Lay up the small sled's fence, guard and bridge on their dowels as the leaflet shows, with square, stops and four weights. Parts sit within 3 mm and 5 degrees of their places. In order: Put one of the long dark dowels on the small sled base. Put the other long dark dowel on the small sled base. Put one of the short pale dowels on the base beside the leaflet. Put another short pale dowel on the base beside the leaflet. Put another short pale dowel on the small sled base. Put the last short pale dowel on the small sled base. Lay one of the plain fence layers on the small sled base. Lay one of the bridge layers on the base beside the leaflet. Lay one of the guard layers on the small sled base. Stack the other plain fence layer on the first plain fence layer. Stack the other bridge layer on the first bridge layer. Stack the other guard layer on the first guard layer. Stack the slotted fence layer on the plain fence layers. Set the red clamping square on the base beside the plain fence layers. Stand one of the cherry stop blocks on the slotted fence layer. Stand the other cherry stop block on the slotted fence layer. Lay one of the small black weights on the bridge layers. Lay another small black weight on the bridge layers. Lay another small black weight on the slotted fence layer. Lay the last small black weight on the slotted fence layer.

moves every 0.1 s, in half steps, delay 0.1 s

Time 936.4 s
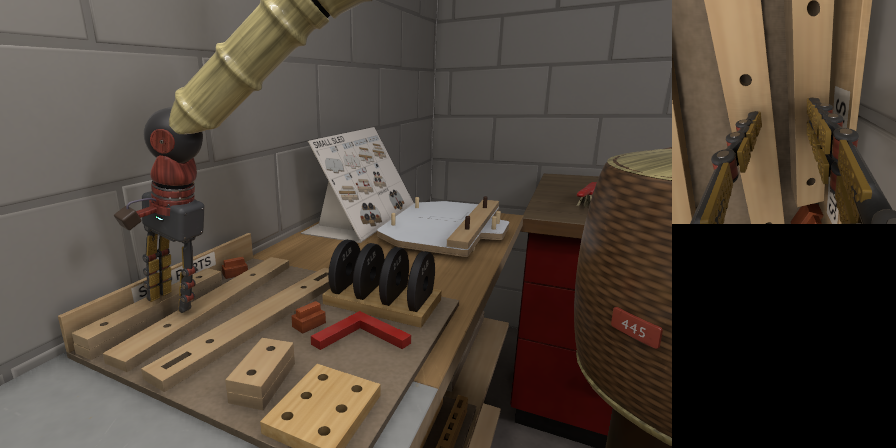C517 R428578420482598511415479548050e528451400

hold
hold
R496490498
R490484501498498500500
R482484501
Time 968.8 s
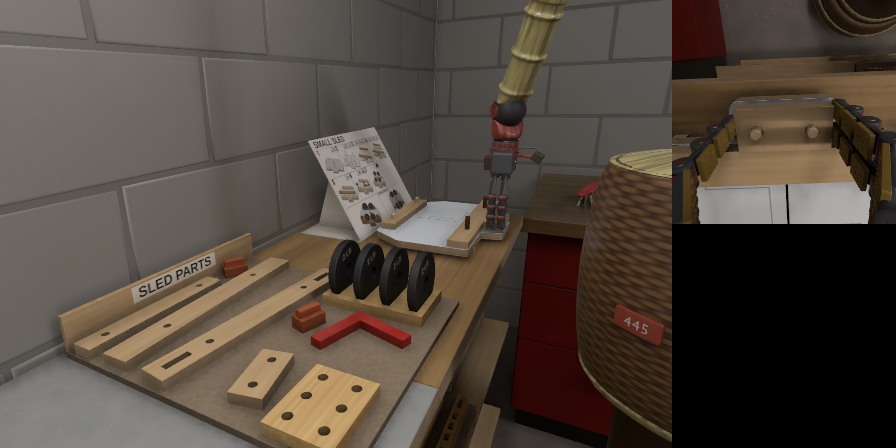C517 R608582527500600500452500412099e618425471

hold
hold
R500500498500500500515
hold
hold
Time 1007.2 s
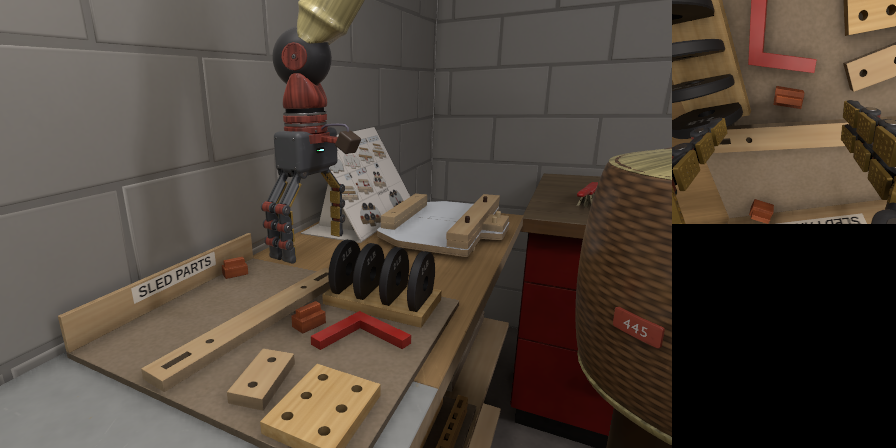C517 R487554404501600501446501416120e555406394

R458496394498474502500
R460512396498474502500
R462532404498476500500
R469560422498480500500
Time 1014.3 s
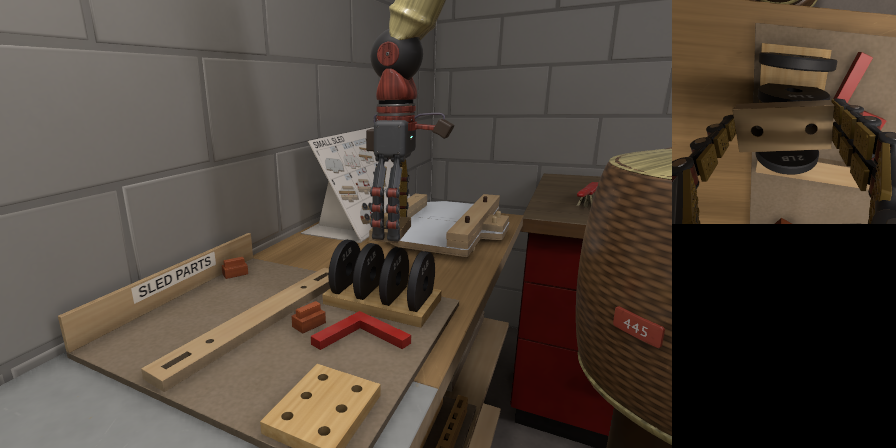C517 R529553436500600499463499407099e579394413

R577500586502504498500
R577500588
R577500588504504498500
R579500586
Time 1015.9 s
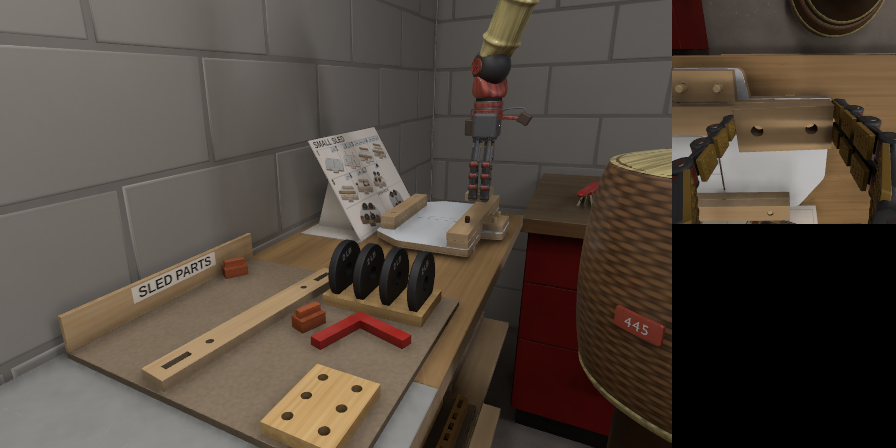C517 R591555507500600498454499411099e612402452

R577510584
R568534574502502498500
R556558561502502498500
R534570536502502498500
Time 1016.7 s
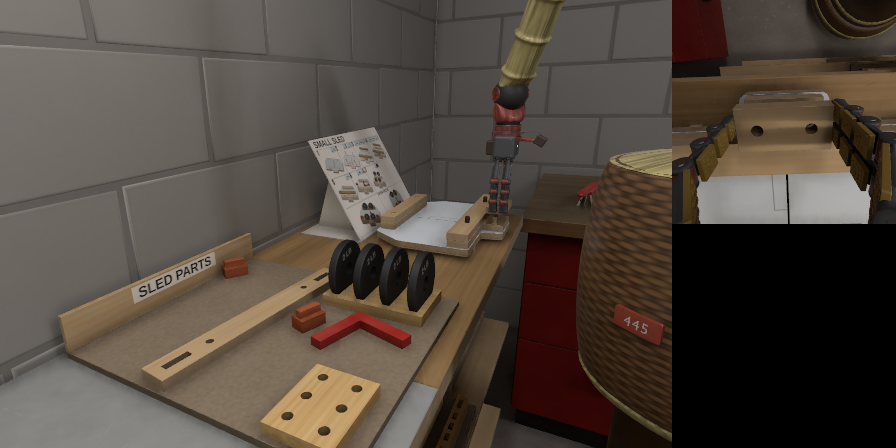C517 R609571527500600499452500412099e619417467

hold
hold
hold
R498498498
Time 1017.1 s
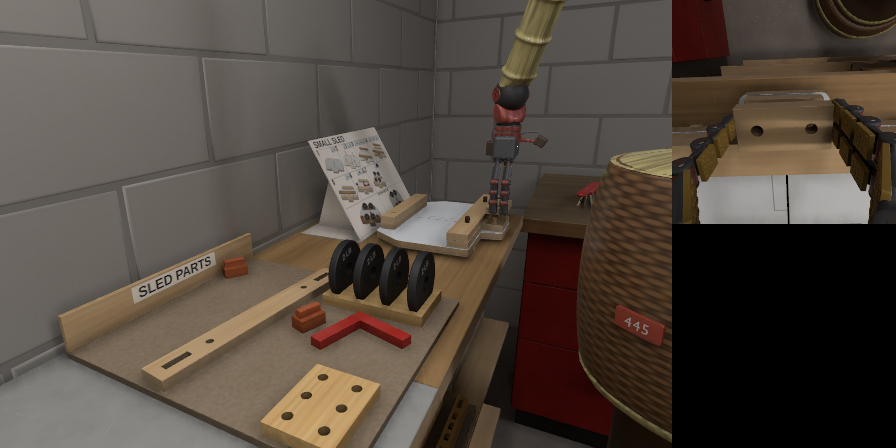C517 R609571527500600500452500412099e619417467

R498498498
hold
hold
hold
R496502500
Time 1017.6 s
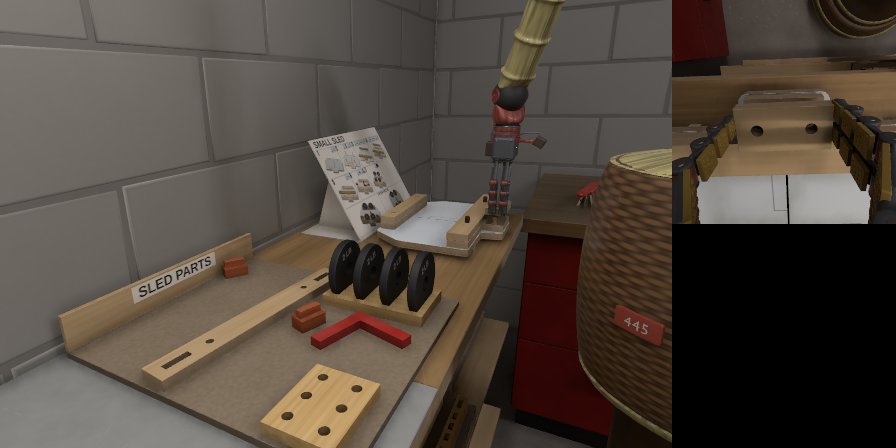C517 R608571527500600500452500412099e619417467

R494508500500502500500
R496512500
R498510498
R500508496
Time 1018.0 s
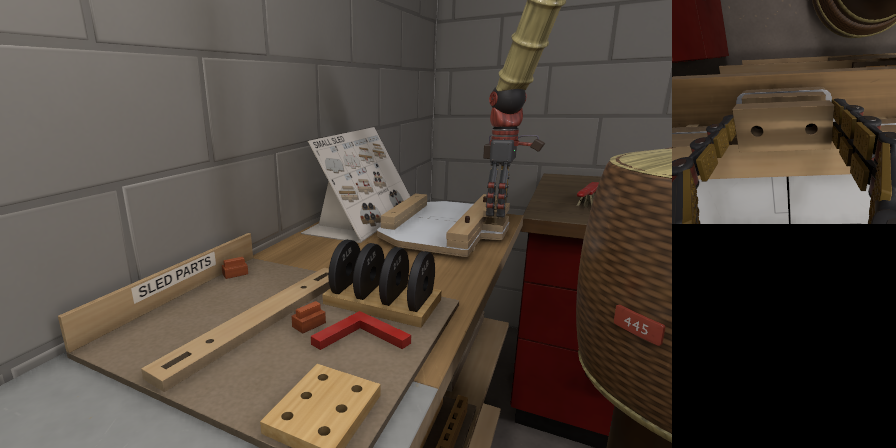C517 R607574528501600499451500413099e618419468

R500506496
R500504498
hold
hold
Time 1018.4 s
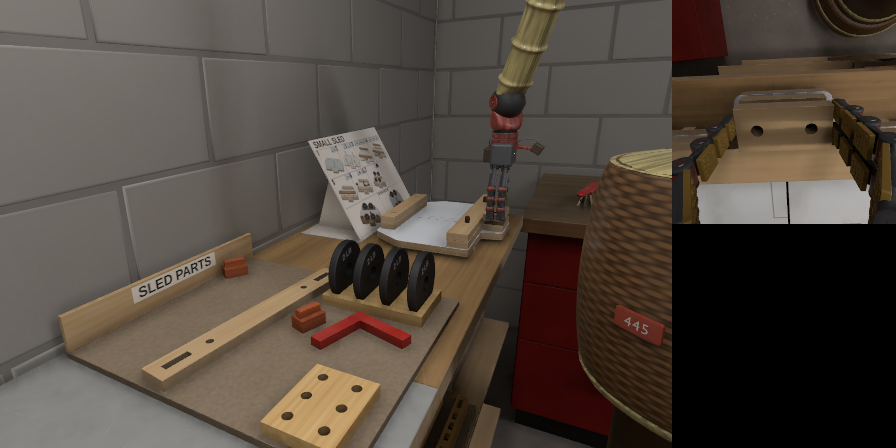C517 R607575528501600499451500413099e618420469

hold
hold
hold
R502494496
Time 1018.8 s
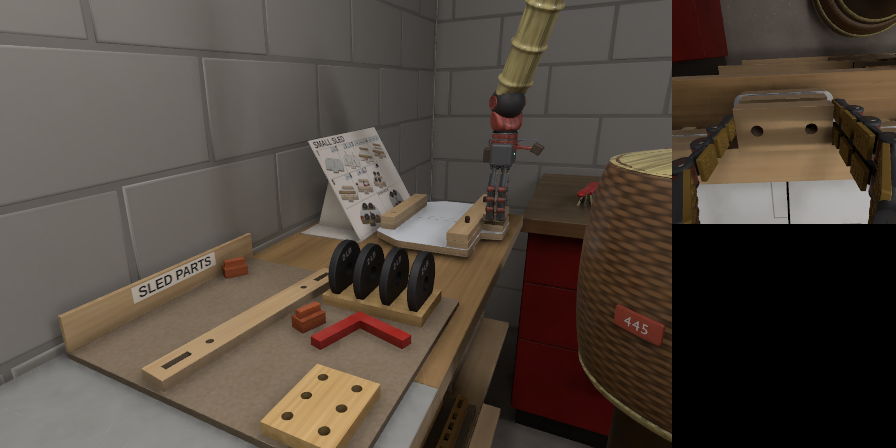C517 R607575528500600499451500413099e618420469

hold
Re496496508
hold
hold
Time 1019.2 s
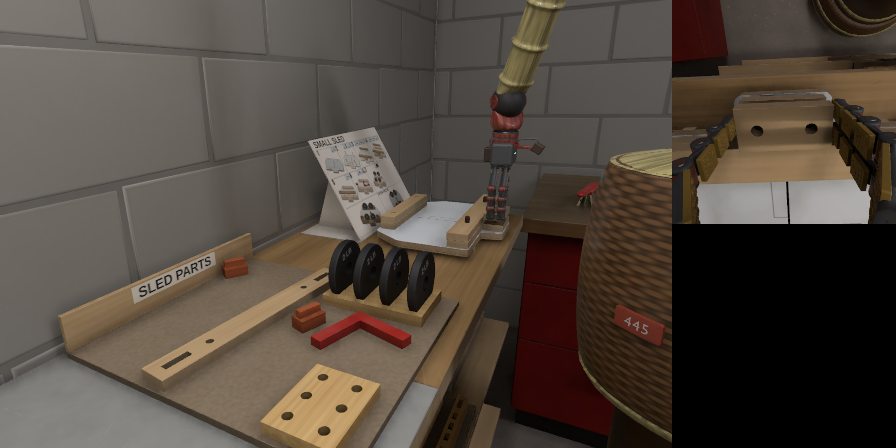C517 R608575527500600500451500413099e618420469

R500504498
R500510498
R500512498
R500508498
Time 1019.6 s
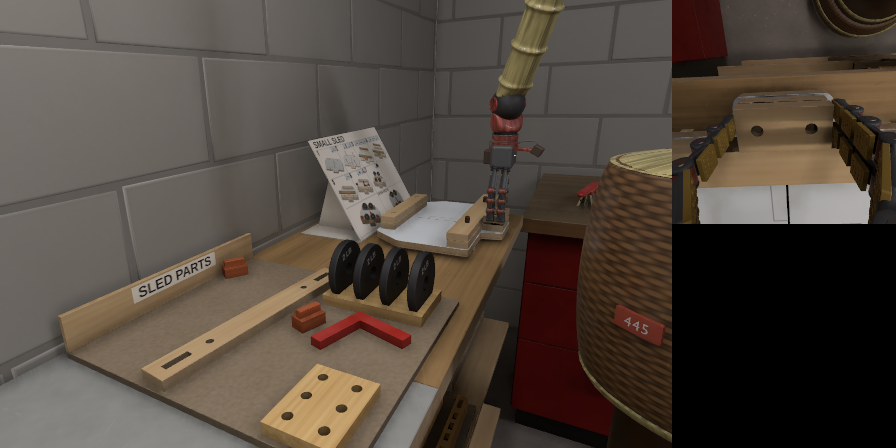C517 R607577528501600499451500413099e618421470

R500504498
hold
hold
R500500498500500500515
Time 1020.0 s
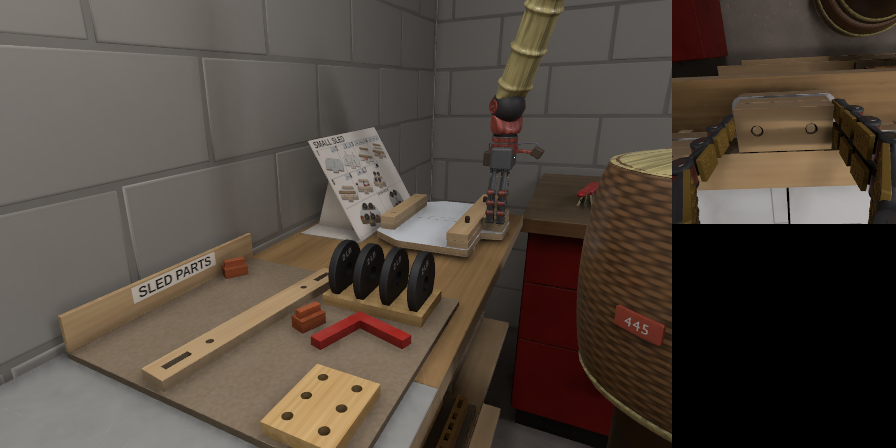C517 R607578528500600500451500413099e618422470

hold
hold
hold
hold
hold
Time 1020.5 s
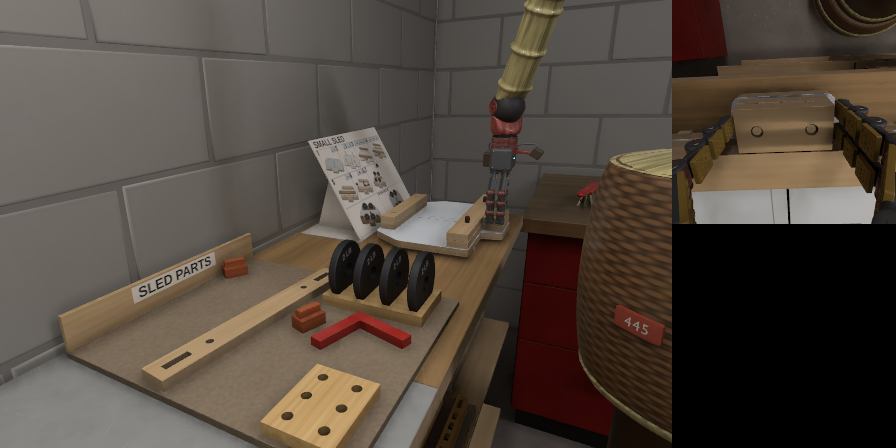C517 R607578528500600499451500413113e618422470

R502496496
hold
hold
hold
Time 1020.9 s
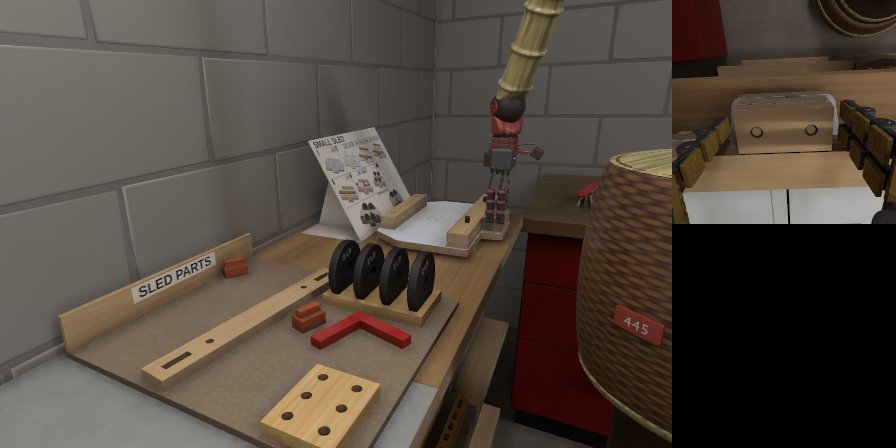C517 R608578528500600500451500413114e618422470

R498472498
R494444494500498500460
R475424479502492500460
R453428457500486500460
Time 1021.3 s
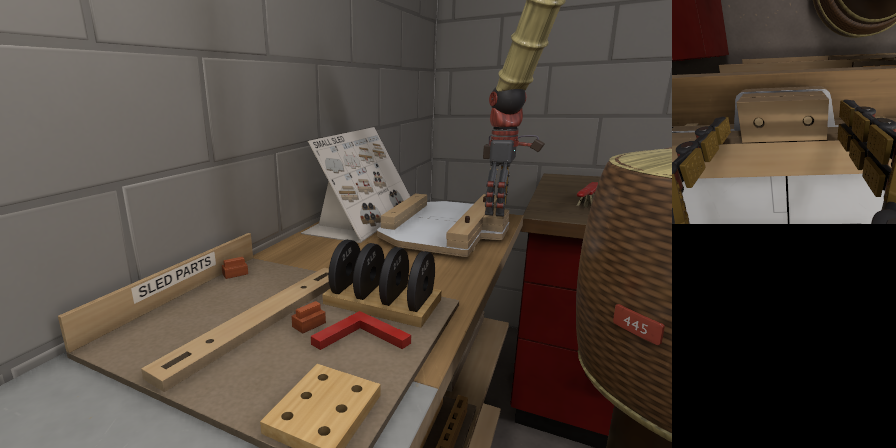C517 R605568525500600500454501411114e617415466

R429448442500480500500
R414472433498476500500
R408490429498472500460
R408490429498472500464
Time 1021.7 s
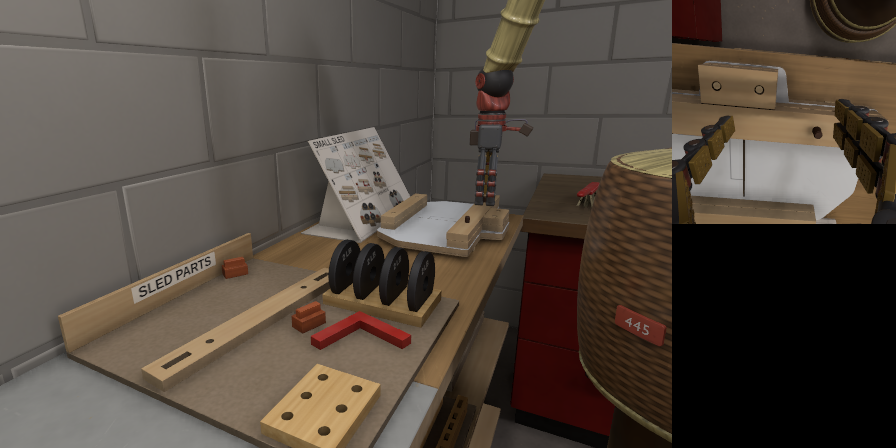C517 R590562514501600501468501405098e609407457

R410490427498474500500
R410488427498474502500
R412488425498472502500
R410488427500472502500
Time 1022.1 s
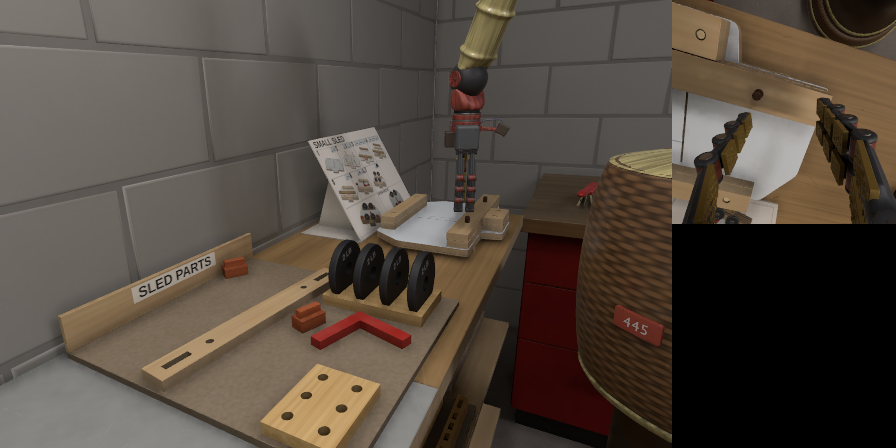C517 R571560499501600500487500401070e598404448

R412488427500472500500
R412488427498474502500
R412488427498474502500
R412490427498474502500
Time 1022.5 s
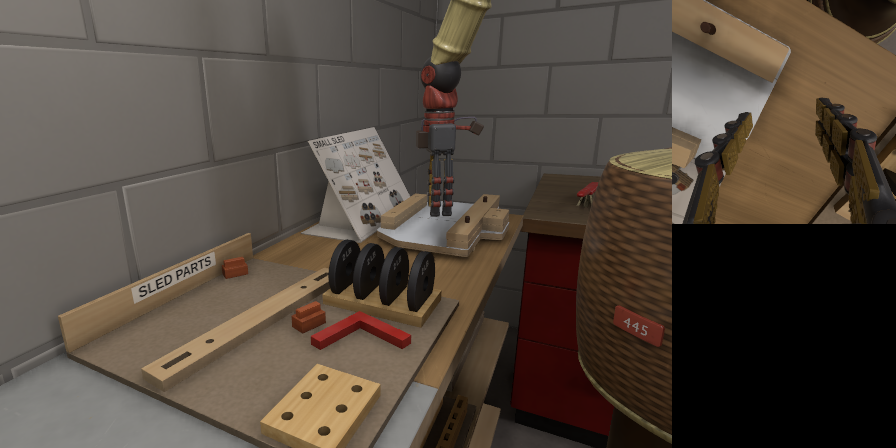C517 R552559484501600501506501400070e588402439

R412488427498472502500
R412488427498472502500
R412488427498472502500
R410488429498474502500
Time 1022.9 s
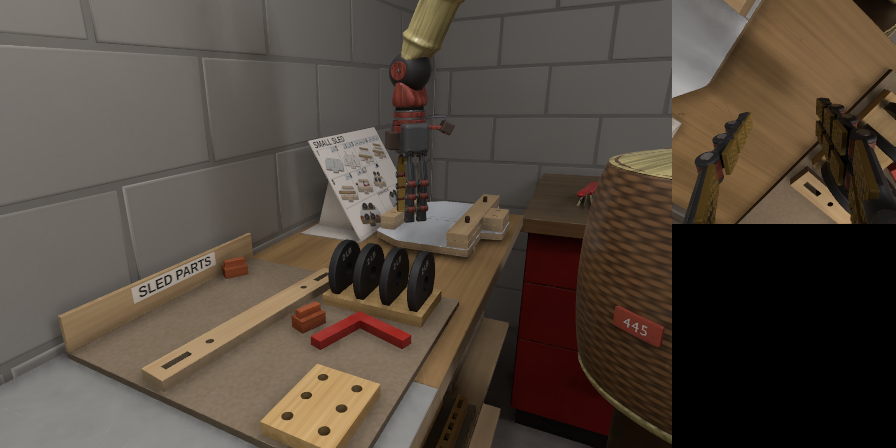C517 R534557470501600501525501403070e578401430

R410488429498474502500
R410488429498474502500
R412488427498472500500
R412488427500472500500
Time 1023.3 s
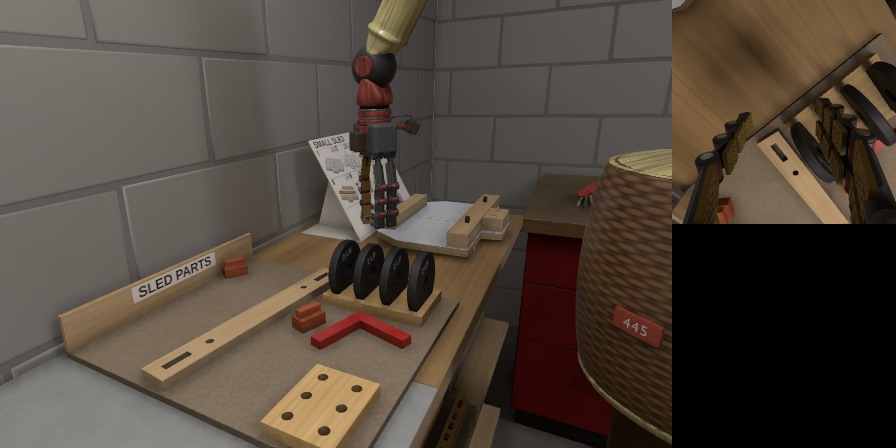C517 R515555455501600501543500410070e569403422

R412488427500472502500
R412488429498474502500
R412488429498474502500
R412488429498474502500
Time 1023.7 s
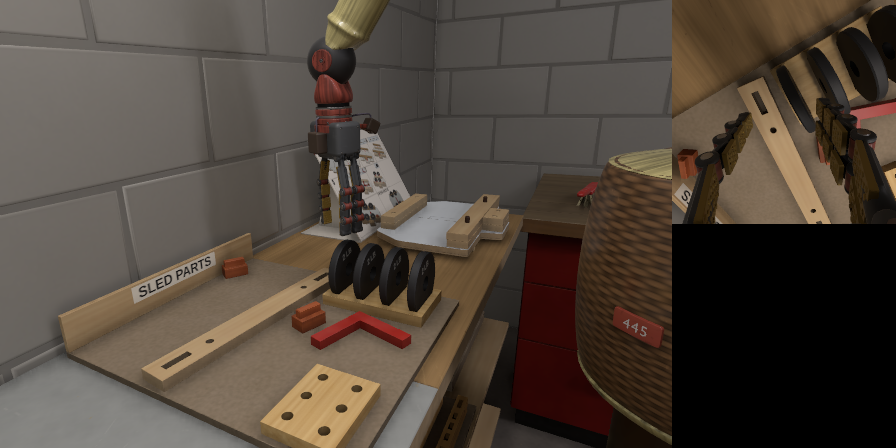C517 R496553441501600501559500419070e560406413

R412488429498472502500
R414492429498472502500
R416508429500474502500
R422528432500476502500
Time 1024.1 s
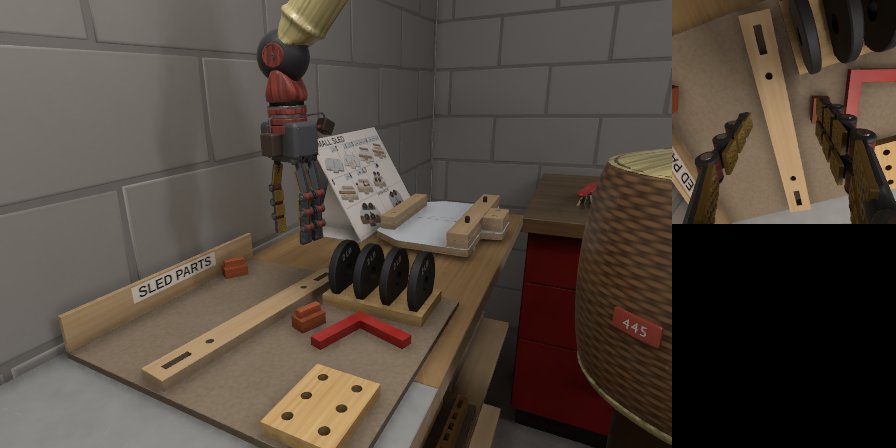C517 R478553426501600501574500432070e551411406

R435558446498480502500
R454580461498486502500
R477584479498492502500
R491566490
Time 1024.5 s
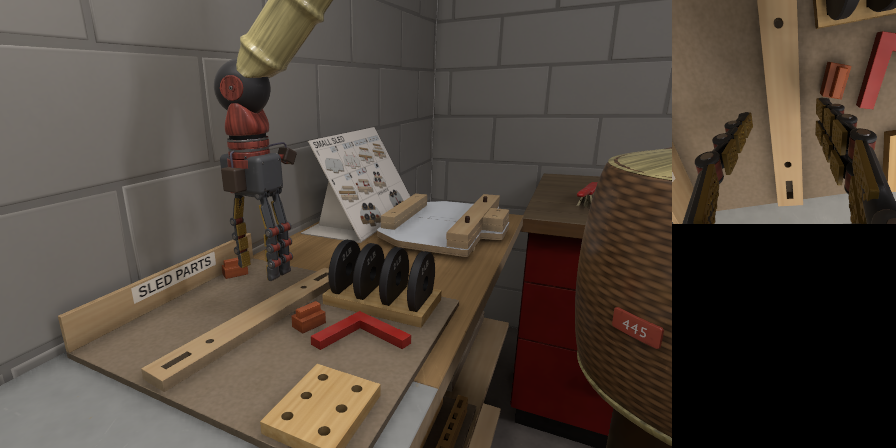C517 R466568417502600500581499441070e541425402

R502536498
R504510500
hold
hold
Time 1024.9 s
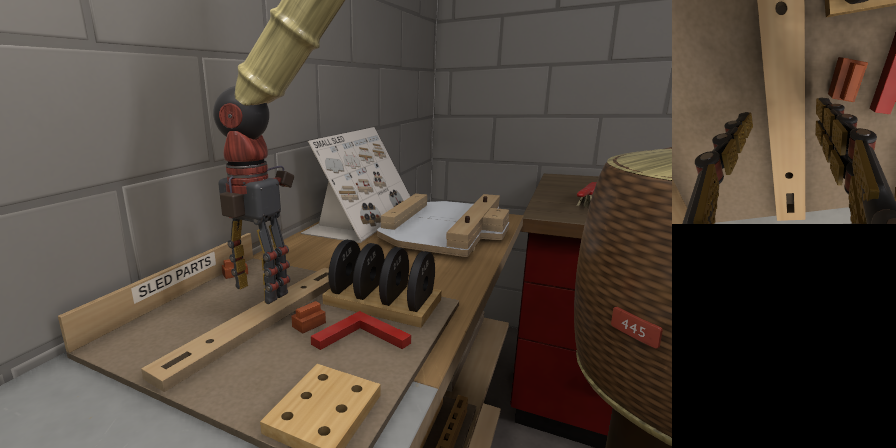C517 R466572417501600500581500441070e539429403

hold
hold
R504498502
hold
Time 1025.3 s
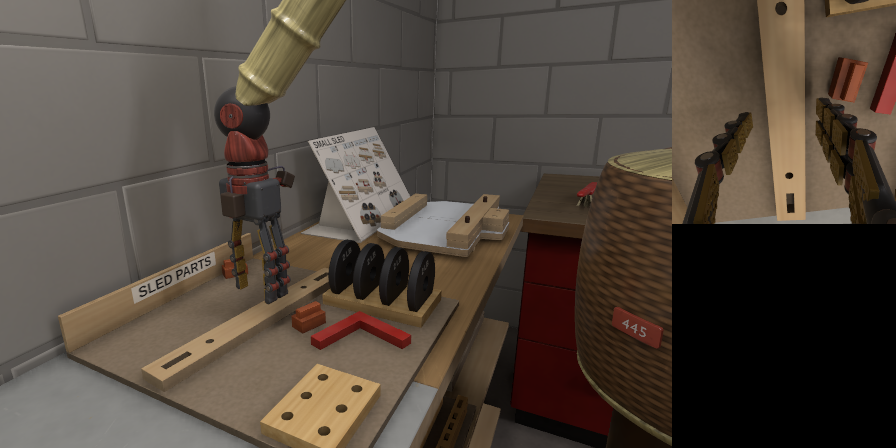C517 R466573417500600500581500441070e539429403

hold
hold
hold
R504512498502498500500
R506528496
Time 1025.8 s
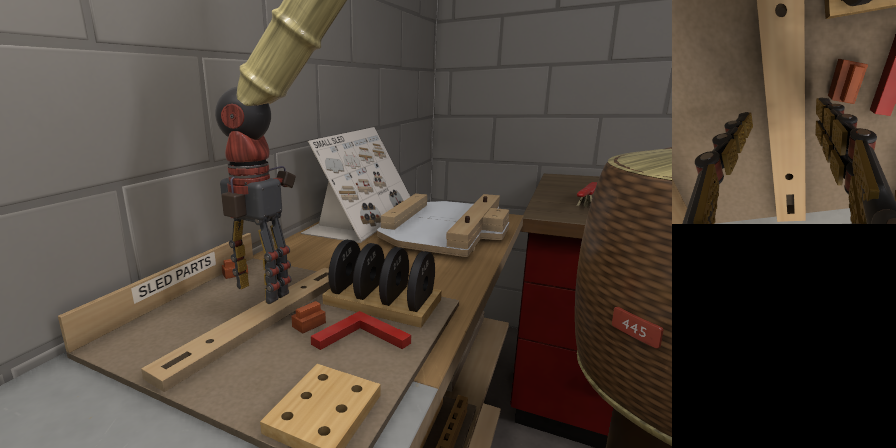C517 R467575417501600501581500442070e539429403

R506538496
R504534498
R504530500
R504522500
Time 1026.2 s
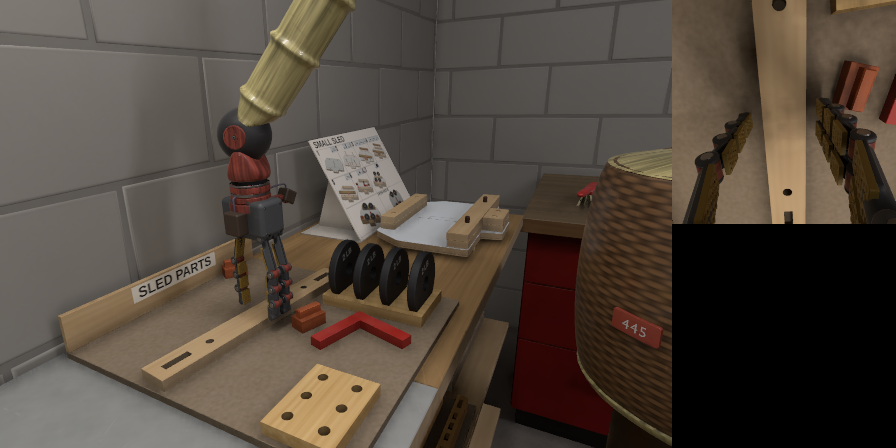C517 R467582417501600501581500442070e537435403

R502510500
R504502498
hold
hold
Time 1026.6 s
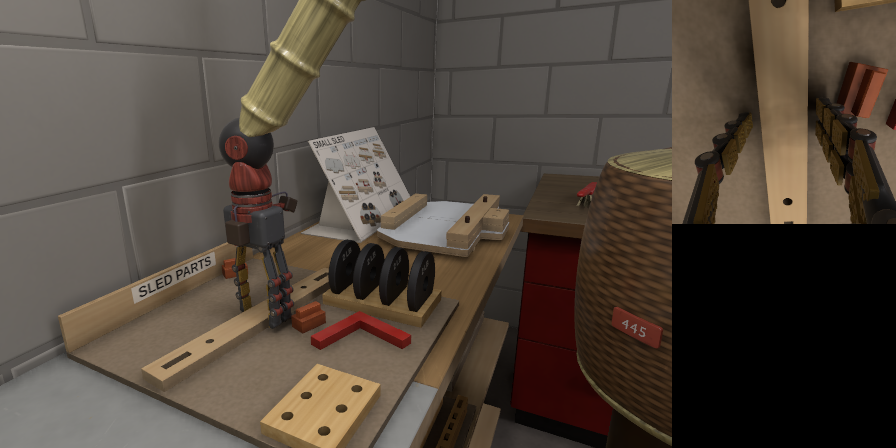C517 R467584417501600501581500442070e536436403

hold
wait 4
R504494498500500500460
R504494498500500500460
R502496498500500500460
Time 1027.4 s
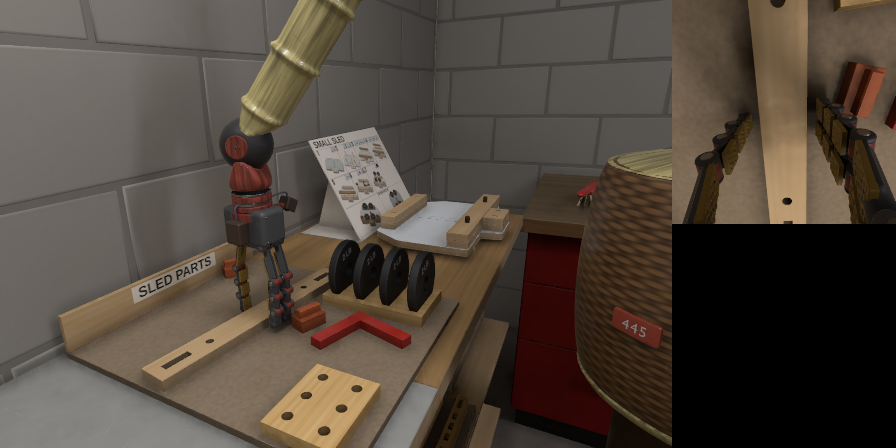C517 R467583417501600501581500442070e536436403

R502496500
R502496500
R502496500500500502460
R504496498500500502460
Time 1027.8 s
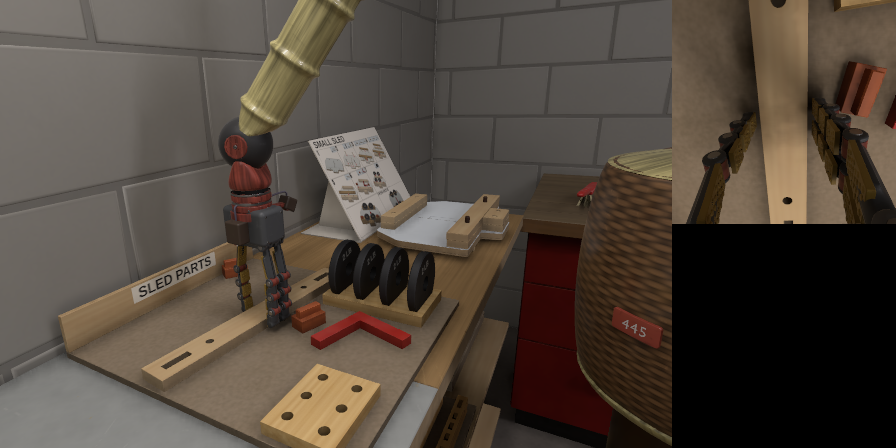C517 R467584417500600501581500442053e536436403

R504496498500500500460
R502496500500500500490
R502496500500500500490
R502496500500500500490
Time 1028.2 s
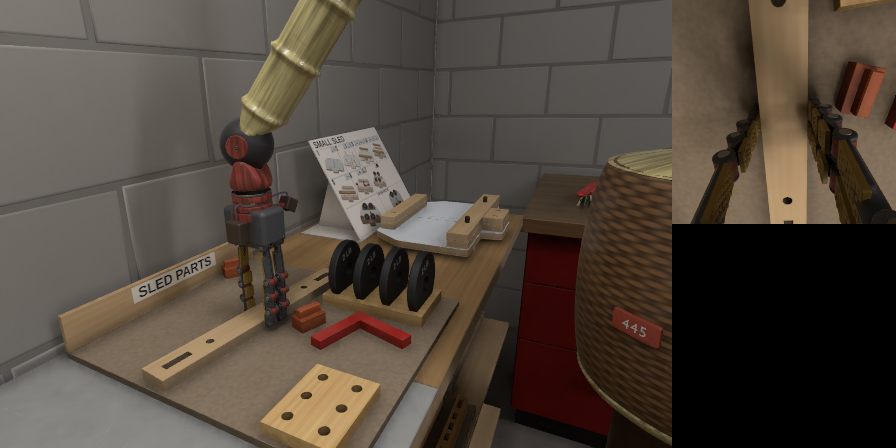C517 R467584417500600501581500442049e536436403

hold
hold
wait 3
R504472498
R504444500
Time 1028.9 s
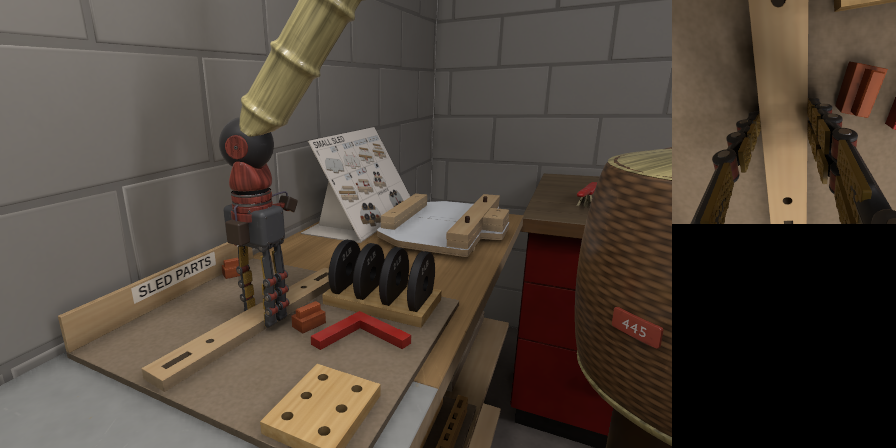C517 R467583417501600501581500442049e537435403

R504410504
R513394509
R525390519
R538398530500498500500
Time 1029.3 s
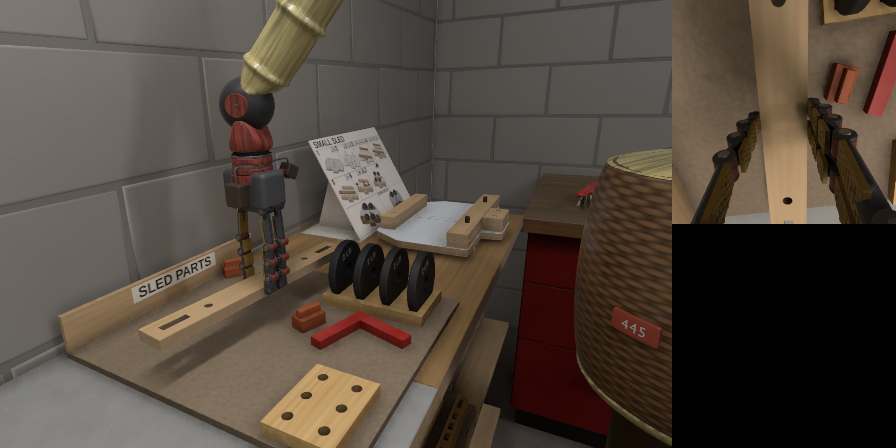C517 R469564419500600501581501442049e544421403

R555414545
R565432558500498498500
R576454568
R580470571500498498500
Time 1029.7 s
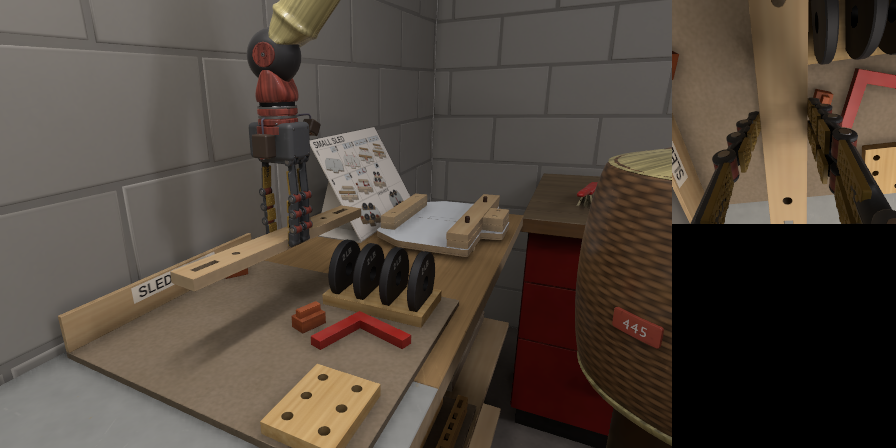C517 R481550430500600500582501443049e555408408

R584484573
R586492573502498498500
R586496573
R586496573502498498500
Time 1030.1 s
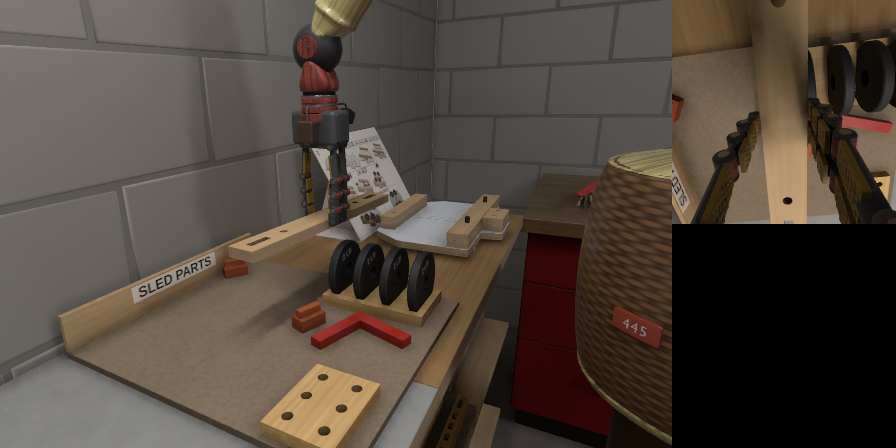C517 R498549445500600500583500444049e564403415

R584496573
R584496573502498500500
R584496573
R584496573502498500500
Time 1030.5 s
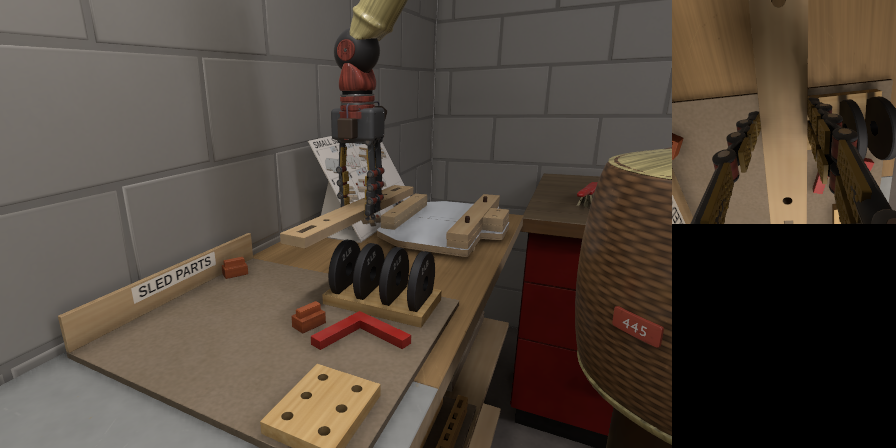C517 R515549461500600501584501446049e573400423

R584496573500498498500
R584496573
R584496573502498498500
R584496575
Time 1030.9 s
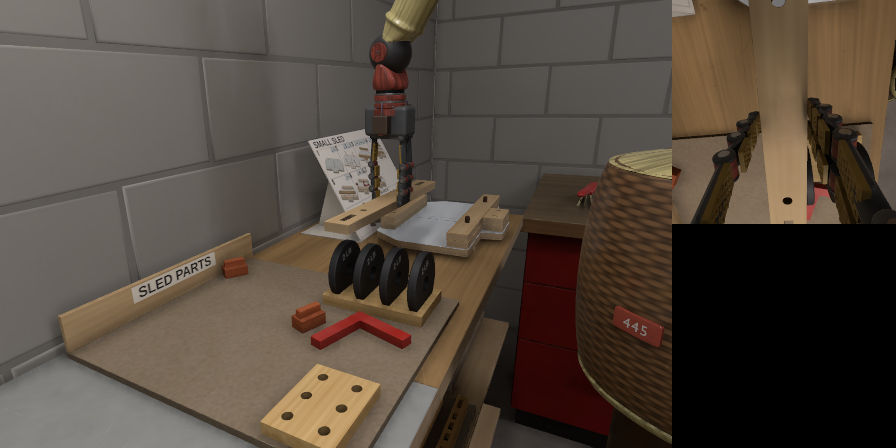C517 R534549478500600500585500447049e581399431

R584496575502498500500
R584496575
R586496573502498500500
R584496573502498498500
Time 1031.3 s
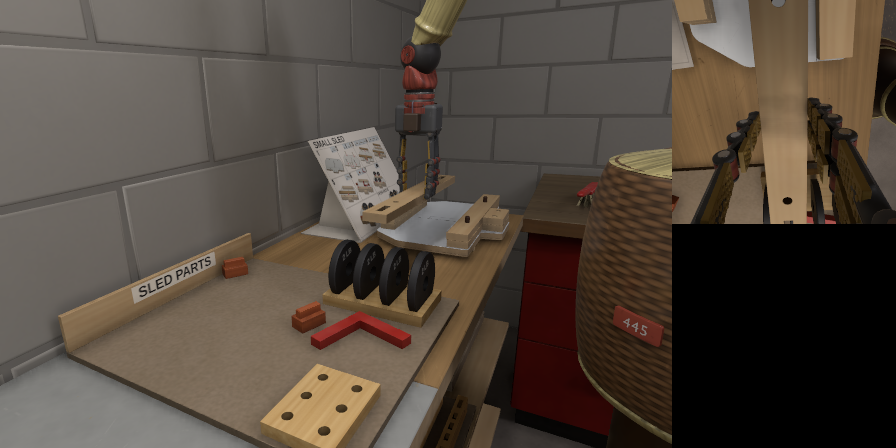C517 R549549492500600500586500448049e590399439

R584496573502498498500
R582496575
R584496575502498500500
R584496575
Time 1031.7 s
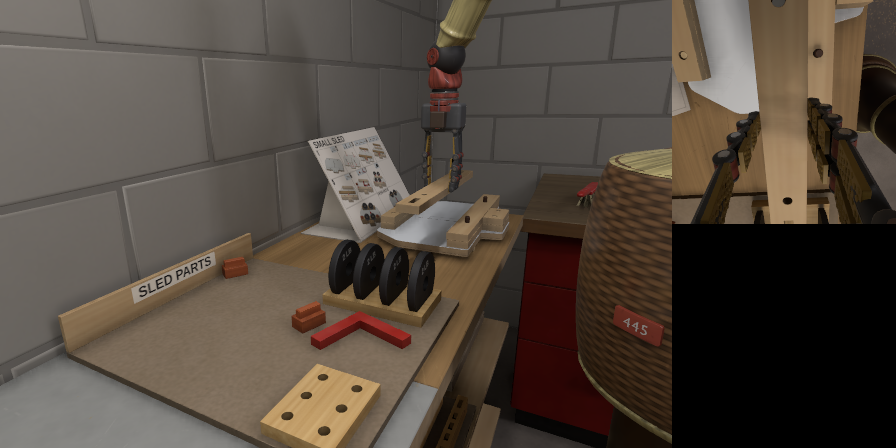C517 R566549507500600500586500450049e599401447

R584496573502498500500
R584496573502498498500
R584500573
R582506571502498498500
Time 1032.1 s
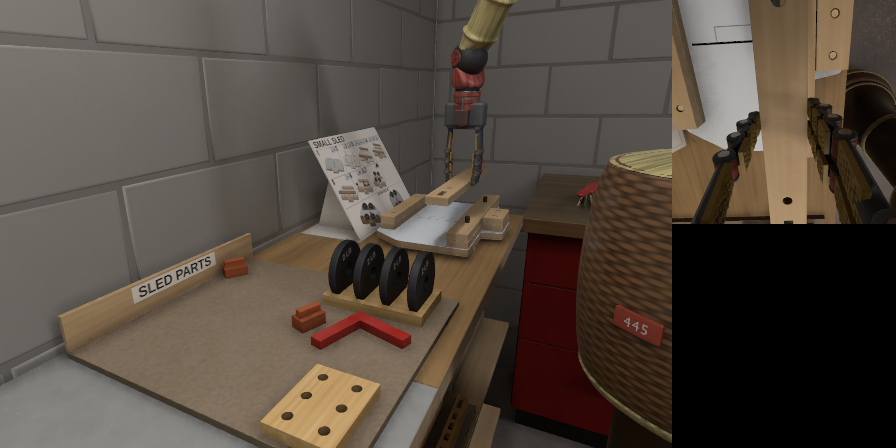C517 R583550522500600500587500451049e607404455

R574530564
R559554553
R536566530
R517560513502500500500
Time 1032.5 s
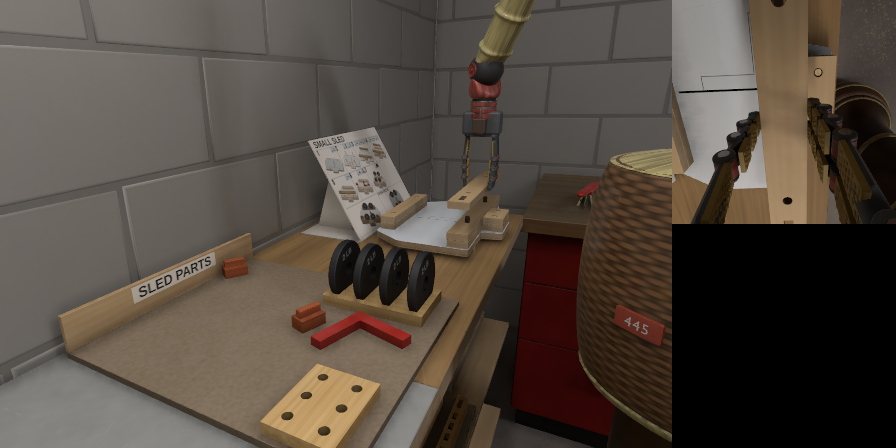C517 R596561534500600500587500452049e613413465

R504534500
hold
R498494496
hold
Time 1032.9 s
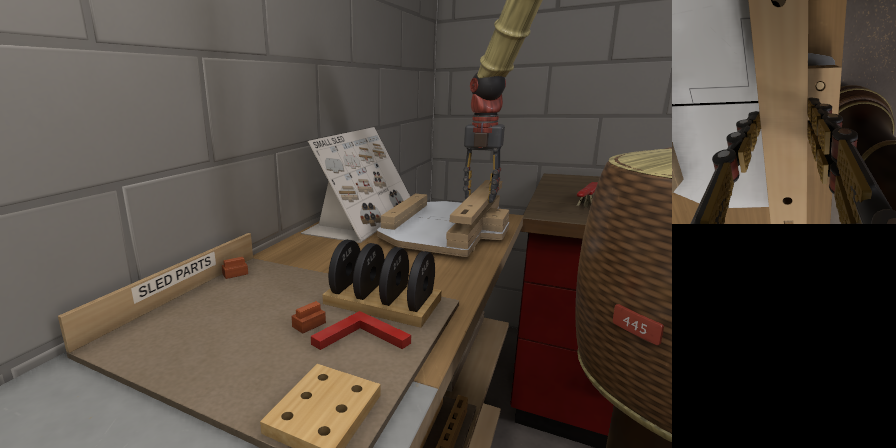C517 R596564534500600501587500452049e613416466

hold
hold
R498498500
hold
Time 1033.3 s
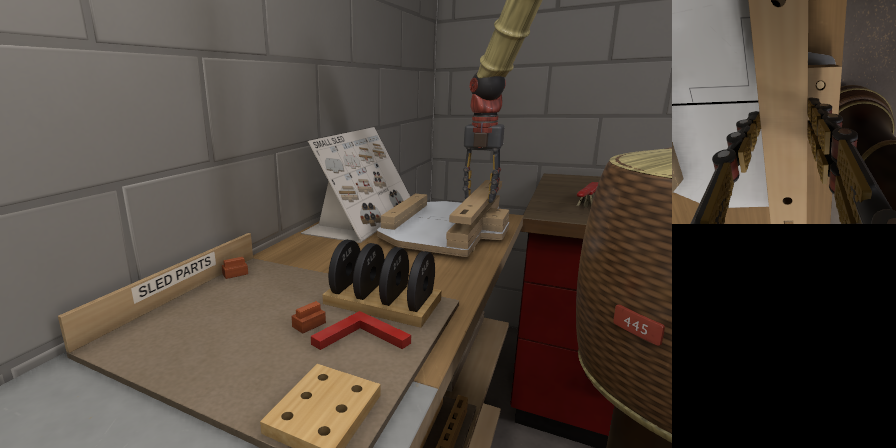C517 R596565534500600501587500452049e613416467

hold
hold
R498502498
R496508500
R496510500498500500500
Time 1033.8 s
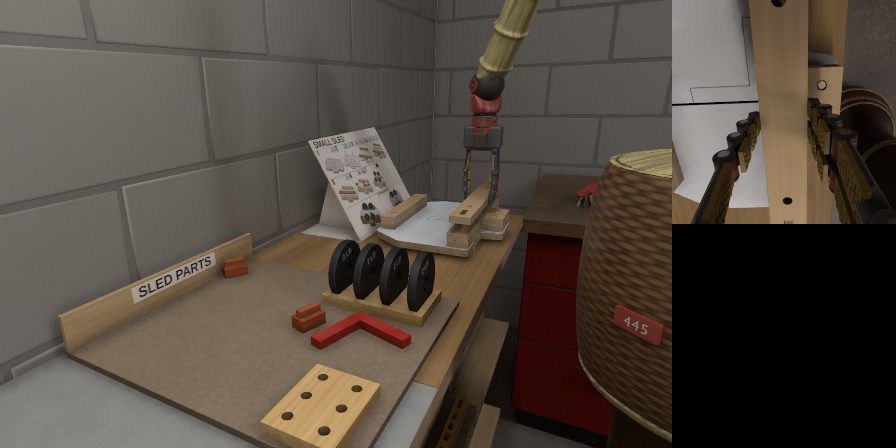C517 R595566534500600501587500451049e612417467

R498506500
R500506500
R500506498
hold
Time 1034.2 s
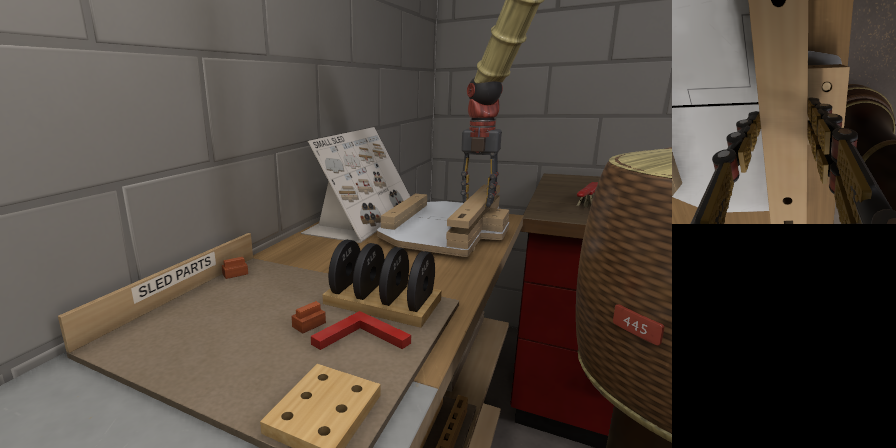C517 R595568535500600500587500452049e612419469

hold
hold
hold
hold
R502494496
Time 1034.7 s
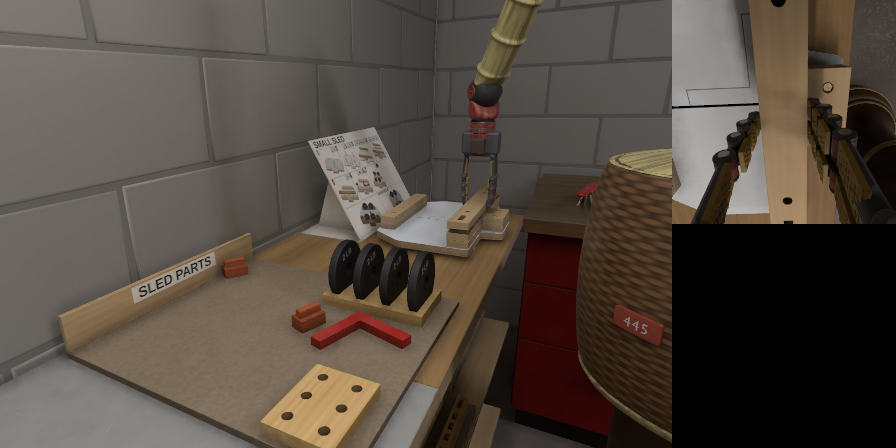C517 R595569535500600500587500452049e612419469

hold
hold
hold
hold
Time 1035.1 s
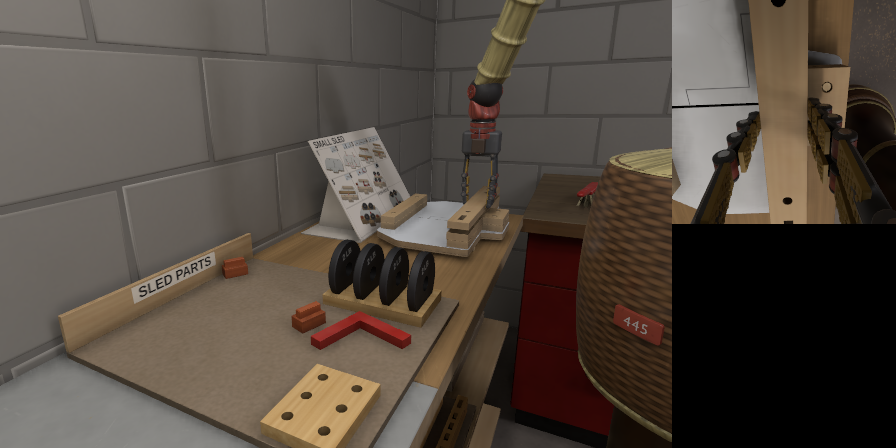C517 R595569534500600500587500451049e612419468

R500502498
R500510498
R502512496
R502508498
